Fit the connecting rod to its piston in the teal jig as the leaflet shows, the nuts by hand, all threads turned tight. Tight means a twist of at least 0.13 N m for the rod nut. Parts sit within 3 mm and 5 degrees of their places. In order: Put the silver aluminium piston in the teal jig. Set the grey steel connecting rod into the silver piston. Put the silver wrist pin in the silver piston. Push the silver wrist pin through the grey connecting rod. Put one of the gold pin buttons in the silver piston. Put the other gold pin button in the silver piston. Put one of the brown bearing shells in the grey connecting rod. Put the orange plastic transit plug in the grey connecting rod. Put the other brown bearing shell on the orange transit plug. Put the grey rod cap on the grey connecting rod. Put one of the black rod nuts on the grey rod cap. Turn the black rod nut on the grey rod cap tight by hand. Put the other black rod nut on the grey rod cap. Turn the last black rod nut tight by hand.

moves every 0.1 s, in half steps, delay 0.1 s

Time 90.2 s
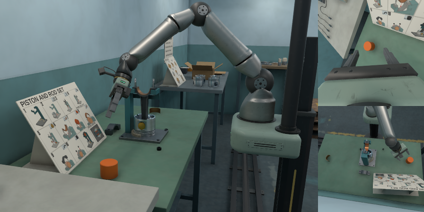C514 R457578519475580445462544581075e543482576

R516590421544448524500
R521582432540452519500
R523568448532460516500
R519544471521474509500
R510518487508490503500
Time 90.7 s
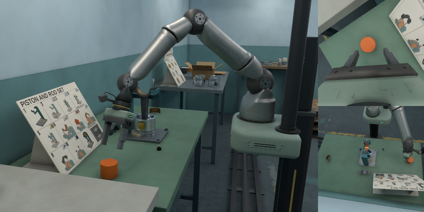C514 R461601499478592466421503561075e536491552

hold
R499500503500500500500
hold
R499510496
R494528490501500497500
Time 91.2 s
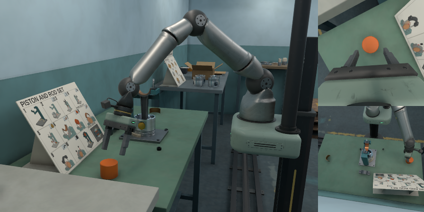C514 R462604497478592469418500557075e536492550

R492540484
R492542484502500499500
R494530490
R496514495
hold
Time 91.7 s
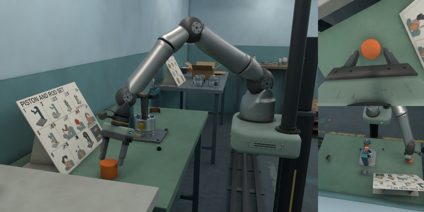C514 R460612494479593470418500557075e532499546

R500500500
R500500500500502500460
R500500500500502500460
R500500500500500500460
R500500500500500500490
